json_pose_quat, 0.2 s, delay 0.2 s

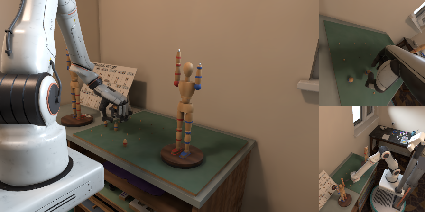R 526 214 51, 0 -1 -100, 63 -78 0, 12, tips 24 43 154, 25 90 156, 9 62 105, -14 57 94, -30 56 85. Base. Camera -158 -517 435, 78 56 -29, 59 -81 4
{"arm": {"position": [0.526, 0.214, 0.051], "rotation": [0.003, 0.943, 0.332, -0.003], "gripper": 0.012, "thumb": [0.024, 0.043, 0.154], "index": [0.025, 0.090, 0.156], "middle": [0.009, 0.062, 0.105], "ring": [-0.014, 0.057, 0.094], "little": [-0.030, 0.056, 0.085]}, "base": [0.000, 0.000, 0.000]}

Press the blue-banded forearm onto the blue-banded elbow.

{"arm": {"position": [0.527, 0.214, 0.050], "rotation": [0.001, 0.943, 0.332, 0.001], "gripper": 0.011, "ring": [-0.014, 0.057, 0.093], "little": [-0.030, 0.056, 0.084]}}
